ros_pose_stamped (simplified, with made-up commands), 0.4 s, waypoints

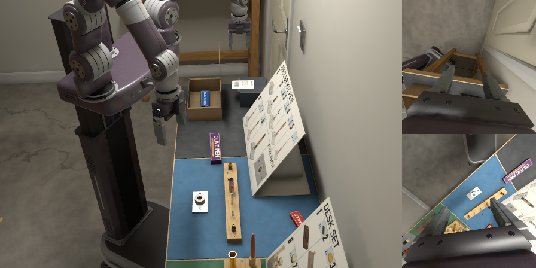R 358 -217 299, 0 0 -100, 0 100 0, 94. L 164 598 126, -1 0 -100, 86 51 0, 65. Base. Camera 1013 -1063 1153, -42 65 -63, 86 51 -6
right_pose: {position: {x: 0.3585, y: -0.2168, z: 0.2993}, orientation: {x: 0.000, y: -1.000, z: 0.000, w: 0.001}}
right_gripper: {position: 0.0940}
left_pose: {position: {x: 0.1639, y: 0.5982, z: 0.1265}, orientation: {x: -0.494, y: -0.869, z: 0.000, w: 0.004}}
left_gripper: {position: 0.0646}
base: {forward: 0.0000, left: 0.0000, turn_left: 0.000}

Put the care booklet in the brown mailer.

right_pose: {position: {x: 0.3589, y: -0.2177, z: 0.2995}, orientation: {x: 0.000, y: -1.000, z: 0.001, w: 0.000}}
left_pose: {position: {x: 0.2942, y: 0.5258, z: 0.1161}, orientation: {x: -0.488, y: -0.873, z: -0.002, w: -0.001}}
base: {forward: 0.0001, left: -0.0002, turn_left: 0.000}
